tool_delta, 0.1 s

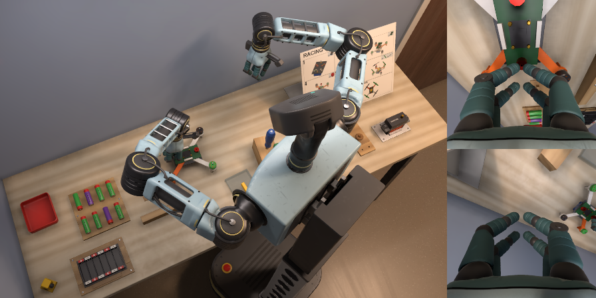R 152 1206 966, 0 100 0, -61 0 -79, 5, tips 19 -11 131, 19 10 131, -19 10 131, -19 -11 131. L -150 1409 742, -16 99 -4, 27 0 -96, 4, tips 18 10 130, 19 -10 131, -19 -10 131, -19 11 131. Base. Camera 1477, 3 88 48, 100 -3 0

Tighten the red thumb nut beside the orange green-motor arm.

R498500501500500500501t500500500i500500500m500500501r500500501 L501500512500499503501t501500500i500502500m500502499r500497499 B500500500
